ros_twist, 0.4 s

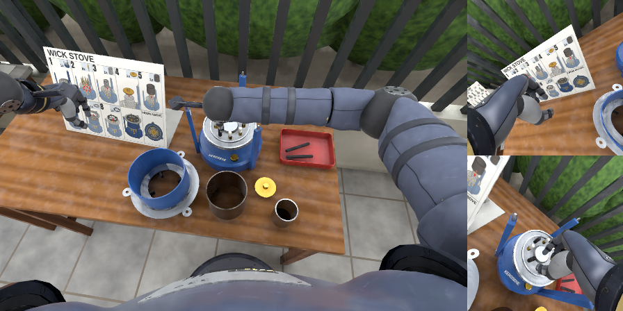R 544 -9 191, 0 0 -100, 98 -18 0, 12, tips 15 28 125, 15 66 125, 6 43 74, -10 41 65, -22 39 59. L 529 347 271, -1 0 -100, -100 0 1, 12, tips 15 -28 124, 15 -66 125, 6 -44 74, -10 -40 66, -21 -39 60. Base. Head -5 60. Camera 116 -5 737, 50 -4 -87, -9 -100 0

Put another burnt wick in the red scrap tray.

right_twist: {linear: {x: 0.006, y: 0.019, z: -0.006}, angular: {x: -0.02, y: 0.00, z: -0.15}}
right_gripper: {position: 0.012}
right_thumb: {thumb_x: 0.000, thumb_y: 0.000, thumb_z: 0.000}
right_index: {index_x: 0.000, index_y: 0.000, index_z: 0.000}
right_middle: {middle_x: 0.000, middle_y: 0.000, middle_z: 0.000}
right_ring: {ring_x: 0.000, ring_y: 0.000, ring_z: 0.000}
right_little: {little_x: 0.000, little_y: 0.000, little_z: 0.000}
left_twist: {linear: {x: 0.001, y: 0.022, z: -0.037}, angular: {x: 0.00, y: 0.00, z: 0.00}}
left_gripper: {position: 0.012}
left_thumb: {thumb_x: 0.000, thumb_y: 0.000, thumb_z: 0.000}
left_index: {index_x: 0.000, index_y: 0.000, index_z: 0.000}
left_middle: {middle_x: 0.000, middle_y: 0.000, middle_z: 0.000}
left_ring: {ring_x: 0.000, ring_y: 0.000, ring_z: 0.000}
left_little: {little_x: 0.000, little_y: 0.000, little_z: 0.000}
cmd_vel: {linear: {x: 0.000, y: 0.000}, angular: {z: 0.000}}
head: {pan: 0.00, tilt: 0.00}
